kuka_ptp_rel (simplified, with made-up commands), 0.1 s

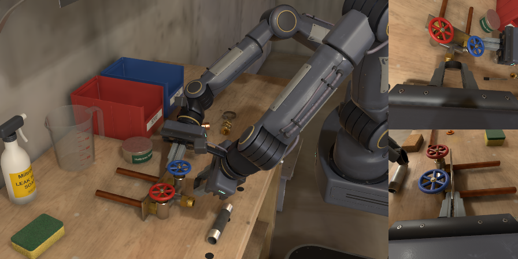R joints -32 79 8 57 52 32 80, 506 351 45, 1 86 -50, 100 -1 0, 4. L joints 47 11 -7 111 48 45 -79, 392 448 93, 62 -27 -74, 10 -91 41, 31. Torso joints 521. Camera 126 1206 706, 30 -81 -51, -94 -35 0

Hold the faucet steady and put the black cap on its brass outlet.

R: GRIP(0.0)
L: PTP_REL {A1 0.45, A2 1.05, A3 0.73, A4 0.89, A5 2.03, A6 -1.48, A7 -4.60}
L: GRIP(0.0)
